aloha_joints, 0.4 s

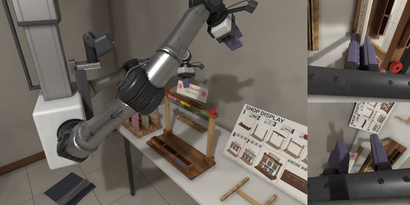R joints 140 34 -101 56 -82 86 65, 611 -330 659, 71 0 -71, -49 -72 -49, 38. L joints 103 18 -86 48 119 -95 -33, 666 112 331, -11 -42 -90, -91 -32 26, 4. Torso joints 188. Camera 120 -941 801, 27 86 -44, 94 -32 -4
[1.790, 0.310, -1.503, 0.829, 2.070, -1.663, -0.572, 0.05, 2.445, 0.598, -1.756, 0.984, -1.435, 1.503, 1.136, 0.40, 0.188]

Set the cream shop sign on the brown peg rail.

[1.851, 0.185, -1.426, 0.762, 2.172, -1.785, -0.415, 0.00, 2.445, 0.599, -1.756, 0.985, -1.435, 1.503, 1.136, 0.40, 0.189]
